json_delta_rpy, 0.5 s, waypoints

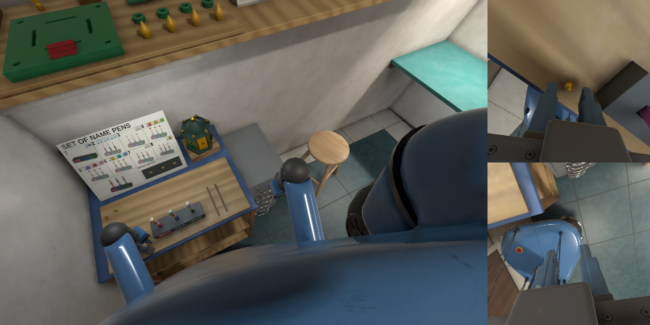R 311 -250 199, 10 0 -100, 0 -100 0, 28. L 348 301 47, 0 0 -100, 58 -81 0, 28. Base. Camera 91 -24 927, 47 -18 -87, -35 -94 0

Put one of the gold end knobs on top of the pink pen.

{"right": {"position": {"x": 0.6, "y": 0.2, "z": -0.1}}, "left": {"position": {"x": 1.7, "y": -0.1, "z": -18.5}}, "base": {"forward": 0.0, "left": 0.1, "turn_left": 0.0}}
